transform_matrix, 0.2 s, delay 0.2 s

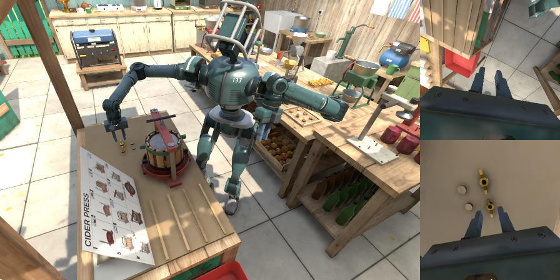R 450 -467 64, 0 0 -100, 77 -63 0, 34. L 393 273 318, 26 0 -97, -84 49 -23, 24. Base. Camera 1095 348 846, -71 -30 -64, -42 90 5
right matrix: 0.633 0.774 0.000 0.450 0.774 -0.633 -0.001 -0.467 -0.001 0.000 -1.000 0.064; gripper: 0.034
left matrix: -0.474 -0.840 0.262 0.393 -0.870 0.493 0.005 0.273 -0.133 -0.226 -0.965 0.318; gripper: 0.024
base: 0.000 0.000 0.000

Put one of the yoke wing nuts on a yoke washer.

right matrix: 0.635 0.772 0.002 0.449 0.772 -0.635 0.000 -0.467 0.002 0.001 -1.000 0.055
left matrix: -0.474 -0.841 0.262 0.393 -0.870 0.492 0.005 0.273 -0.133 -0.226 -0.965 0.318
